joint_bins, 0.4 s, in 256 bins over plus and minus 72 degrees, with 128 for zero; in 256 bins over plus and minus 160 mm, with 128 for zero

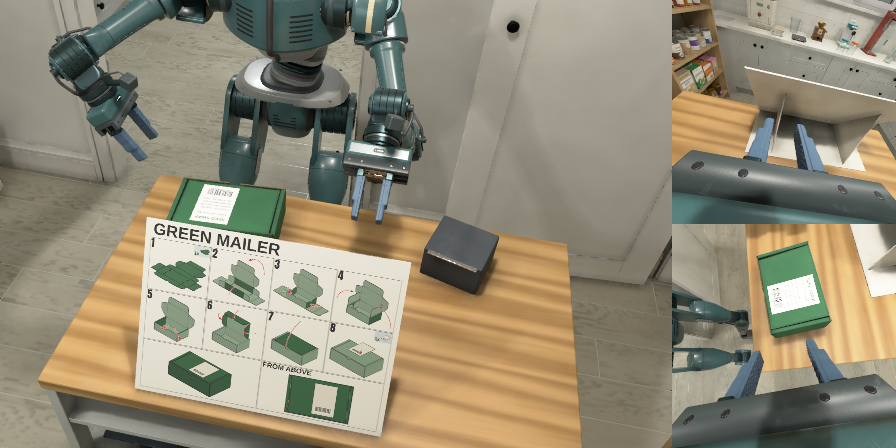R joints 62 39 -39 92 94 -102 -48, 488 -167 1055, -5 52 -85, 100 8 -1, 60. L joints 45 19 -3 99 17 -78 6, 656 302 1129, 90 0 -43, -1 -100 -1, 30. Torso joints 413. Base. Camera 1468 366 1895, -71 -10 -70, -19 98 5

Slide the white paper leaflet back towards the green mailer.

done
